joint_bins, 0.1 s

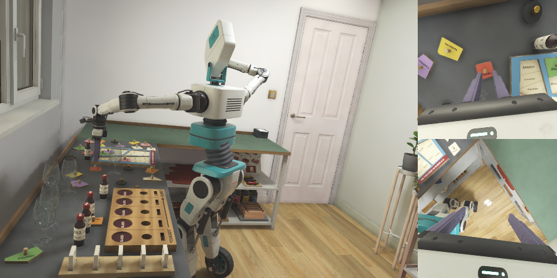R joints 17 124 12 115 -46 101 -152, 281 -373 423, 0 0 -100, 0 -100 0, 128. L joints 83 66 -101 83 -92 72 -117, 476 453 67, 2 1 -100, 72 -70 0, 31. Torso joints 373. Base. Camera -868 1524 614, 51 -83 -22, -83 -54 13

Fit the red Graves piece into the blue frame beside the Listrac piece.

128 128 128 128 128 128 128 255 127 128 128 127 129 127 129 62 128 128 128 128
